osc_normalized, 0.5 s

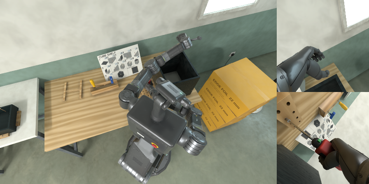R 386 297 967, 92 39 -8, -39 91 -13, 0, tips 19 38 119, 20 51 121, 6 31 98, -10 35 107, -24 47 99. L 766 199 1170, 45 3 -89, -63 -70 -34, 48, tips 15 -16 125, 21 -78 126, 4 -78 125, -12 -78 122, -27 -81 110. Base. Camera -278 -88 2033, 41 31 -86, 58 -81 -2

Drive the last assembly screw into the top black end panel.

[0.000, 0.003, -0.023, 0.000, 0.000, 0.000, 1.00, 0.000, 0.000, 0.000, 0.000, 0.000, 0.000, 0.000, 0.000, 0.000, 0.000, 0.000, 0.000, 0.000, 0.000, 0.000, 0.000, 0.000, 0.000, 0.000, 0.000, 0.000, 0.01, 0.000, 0.000, 0.000, 0.000, 0.000, 0.000, 0.000, 0.000, 0.000, 0.000, 0.000, 0.000, 0.000, 0.000, 0.000, 0.000, 0.000, 0.000]
